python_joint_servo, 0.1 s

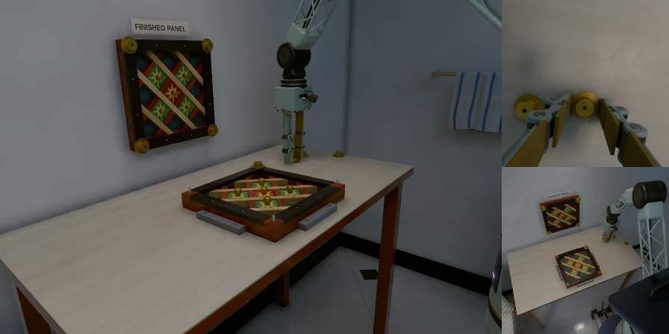R joints 10 42 103 0 35 -10, 792 -141 28, 0 0 -100, 0 100 0, 46. Torso joints 23. Base. Camera 92 876 359, 64 -71 -29, -75 -66 -3
arm.servo_j([0.182, 0.731, 1.797, -0.002, 0.612, -0.180])
arm.gripper.move(0.046)
torso.move(0.023)
base.move(0.000, 0.000, 0.000)

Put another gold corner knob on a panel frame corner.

arm.gripper.move(0.006)
